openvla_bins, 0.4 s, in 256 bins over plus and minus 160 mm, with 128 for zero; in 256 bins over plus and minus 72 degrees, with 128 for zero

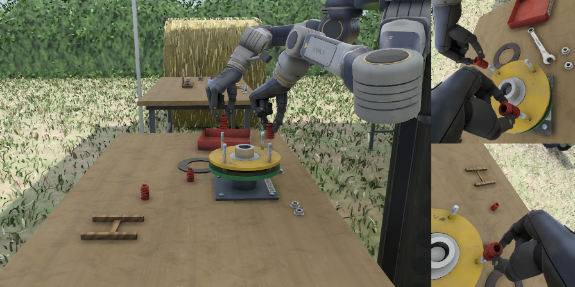R 19 -78 1070, 1 96 28, -87 14 -48, 4, tips 16 34 124, 16 61 125, 7 45 63, -10 43 56, -22 42 51. L 141 -45 961, 1 96 28, 60 22 -77, 8, tips 16 -31 124, 15 -62 125, 7 -45 63, -10 -43 55, -22 -42 51. Base. Camera 424, -1 -96 -28

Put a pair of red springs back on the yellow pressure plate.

127 133 133 133 127 130 0 128 128 128 128 128 128 128 128 128 128 128 128 128 128 128 129 134 130 128 128 128 0 128 128 128 128 128 128 128 128 128 128 128 128 128 128 128 128 128 128
